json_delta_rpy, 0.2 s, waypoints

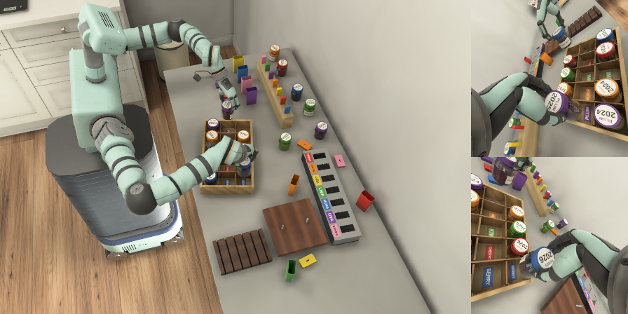R 502 -377 1017, 0 0 -100, 87 49 0, 39, tips 13 12 105, 17 64 105, 3 63 105. L 510 -117 1029, 0 1 -100, -51 86 0, 39, tips 12 -10 104, 18 -63 105, 4 -61 106. Base. Camera 266 -1103 2158, 15 54 -82, 96 -26 0

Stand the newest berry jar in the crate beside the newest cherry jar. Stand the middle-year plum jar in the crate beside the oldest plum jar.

{"right": {"position": {"x": 0.2, "y": 1.2, "z": 1.0}, "rotation": {"roll": -0.1, "pitch": 0.0, "yaw": 0.0}, "grip": 0.30, "thumb": {"thumb_x": 0.0, "thumb_y": 22.0, "thumb_z": -4.0}, "index": {"index_x": -0.4, "index_y": -13.8, "index_z": -2.9}, "middle": {"middle_x": 0.2, "middle_y": -7.7, "middle_z": -2.0}}, "left": {"position": {"x": -2.0, "y": -2.0, "z": -10.1}, "rotation": {"roll": -0.2, "pitch": 0.2, "yaw": -0.7}, "grip": 0.30, "thumb": {"thumb_x": 1.0, "thumb_y": -22.1, "thumb_z": -4.0}, "index": {"index_x": -0.6, "index_y": 14.6, "index_z": -3.2}, "middle": {"middle_x": -0.3, "middle_y": 8.5, "middle_z": -2.3}}, "base": {"forward": -0.1, "left": 0.0, "turn_left": 0.0}}
